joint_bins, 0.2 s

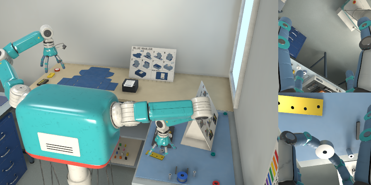R joints 50 94 -95 134 -119 51 26, 235 -405 102, 0 1 -100, -83 -56 0, 24, tips 0 -19 111, 85 0 117, 0 18 111, -85 0 117. L joints 91 73 -55 100 -69 112 -37, 412 308 487, 0 0 -100, 0 -100 0, 126, tips 0 73 123, 73 0 123, 0 -73 123, -73 0 123. Torso joints 604. Base. Camera -964 -560 1175, 85 20 -49, 23 -97 0

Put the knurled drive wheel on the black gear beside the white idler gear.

128 128 128 127 129 128 128 19 128 128 128 128 128 128 128 128 128 128 128 128 128 128 128 127 128 128 128 255 128 128 128 128 128 128 128 128 128 128 128 128 128 150 128 127
